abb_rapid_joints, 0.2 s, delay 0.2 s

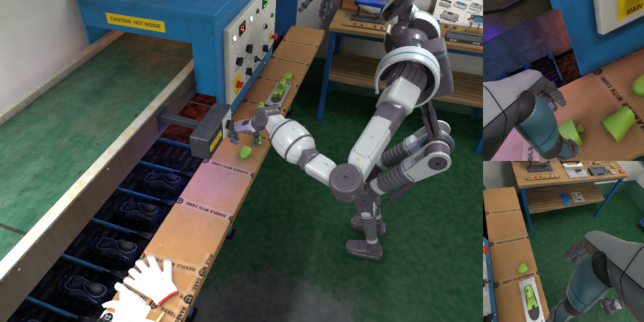R joints 165 52 -110 120 -62 110 22, 551 -250 490, 42 13 -90, -62 -68 -39, 119, tips 21 -14 152, 30 130 154, 6 130 155. L joints 51 62 -30 115 49 -63 43, 685 331 80, 0 -17 -99, -100 0 0, 73, tips 21 -11 153, 30 -105 155, 5 -105 154. Torso joints 437. Base. Camera 198 1692 1274, 26 -69 -67, -94 -35 0
T_ROB_R: MoveAbsJ [165.3,52.0,-109.8,120.3,-62.1,109.6,21.6], vmax, fine, tool0;
T_ROB_R: g_MoveTo 119.0;
T_ROB_R: Set_thumb [21.3,-13.6,151.9];
T_ROB_R: Set_index [29.9,129.6,153.6];
T_ROB_R: Set_middle [5.8,130.3,154.5];
T_ROB_L: MoveAbsJ [51.0,62.1,-30.2,115.5,49.1,-62.7,42.9], vmax, fine, tool0;
T_ROB_L: g_MoveTo 73.0;
T_ROB_L: Set_thumb [21.1,-11.4,153.2];
T_ROB_L: Set_index [30.1,-104.5,154.8];
T_ROB_L: Set_middle [5.3,-105.0,154.2];
Set_torso [437.0];
Set_base [0.0,0.0,0.0];

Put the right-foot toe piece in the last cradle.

T_ROB_R: MoveAbsJ [165.3,51.9,-109.8,120.3,-62.1,109.6,21.7], vmax, fine, tool0;
T_ROB_R: Set_thumb [21.2,-13.5,151.9];
T_ROB_R: Set_middle [5.7,130.2,154.5];
T_ROB_L: MoveAbsJ [50.0,61.9,-30.3,114.8,48.5,-61.4,42.7], vmax, fine, tool0;
T_ROB_L: g_MoveTo 69.3;
T_ROB_L: Set_thumb [21.1,-14.4,153.2];
T_ROB_L: Set_index [30.1,-101.5,154.8];
T_ROB_L: Set_middle [6.3,-102.0,154.2];
Set_base [0.1,0.1,0.0];
